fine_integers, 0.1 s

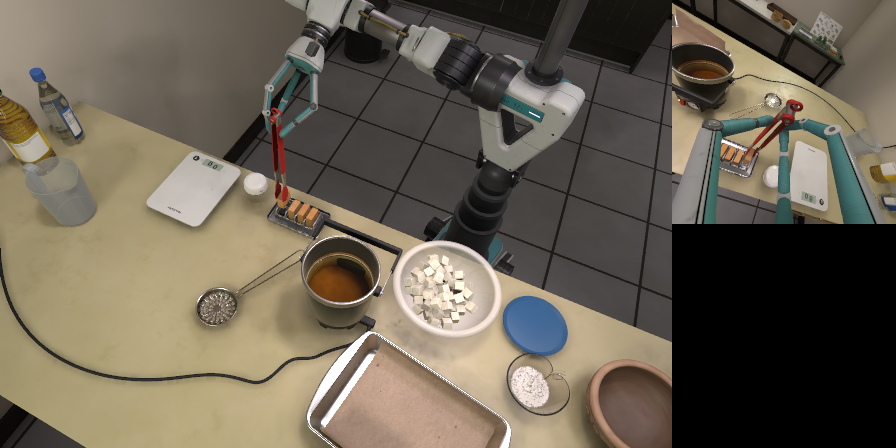R 571 -368 298, 81 15 -56, 18 -98 0, 8, tips 0 -23 198, 3 1 198, -3 2 200. Base. Camera 1086 210 1040, -46 -35 -82, -64 77 3
57120,-36784,29819,-26937,-2441,-14235,759,0,-2328,19772,349,146,19838,-307,173,19965,0,0,0

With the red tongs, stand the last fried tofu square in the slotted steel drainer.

56946,-36884,28570,-26928,-2442,-14234,3539,0,188,18996,-2886,-1615,17992,3156,-1772,17884,7,-7,0
